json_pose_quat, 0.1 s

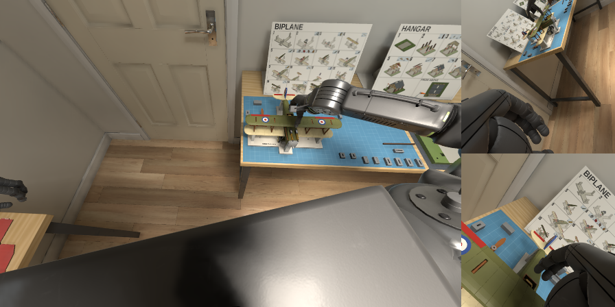R 463 -329 953, -1 0 -100, 98 -22 -1, 65, tips 12 1 105, 20 79 105, 5 78 105, -8 33 51, -18 33 46. L 302 448 1043, 0 0 -100, -50 87 0, 14, tips 12 -26 104, 20 -53 105, 5 -53 105, -8 -34 55, -18 -33 50. Base. Head -12 62. Camera 115 -13 1424, 46 -10 -88, -22 -98 0
{"right": {"position": [0.463, -0.329, 0.953], "rotation": [0.002, -0.780, -0.626, 0.002], "gripper": 0.065, "thumb": [0.012, 0.001, 0.105], "index": [0.020, 0.079, 0.105], "middle": [0.005, 0.078, 0.105], "ring": [-0.008, 0.033, 0.051], "little": [-0.018, 0.033, 0.046]}, "left": {"position": [0.302, 0.448, 1.043], "rotation": [0.000, -0.259, 0.966, 0.001], "gripper": 0.014, "thumb": [0.012, -0.026, 0.104], "index": [0.020, -0.053, 0.105], "middle": [0.005, -0.053, 0.105], "ring": [-0.008, -0.034, 0.055], "little": [-0.018, -0.033, 0.050]}, "base": [0.000, 0.000, 0.000], "head": [-0.217, 1.078]}

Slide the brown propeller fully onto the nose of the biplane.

{"right": {"position": [0.486, -0.320, 0.964], "rotation": [0.002, -0.676, -0.737, 0.003], "gripper": 0.069, "thumb": [0.012, -0.001, 0.105], "index": [0.020, 0.080, 0.105], "middle": [0.005, 0.080, 0.105], "ring": [-0.008, 0.033, 0.053], "little": [-0.018, 0.033, 0.049]}, "left": {"thumb": [0.012, -0.026, 0.103], "middle": [0.005, -0.052, 0.105], "ring": [-0.008, -0.034, 0.056], "little": [-0.018, -0.033, 0.049]}}
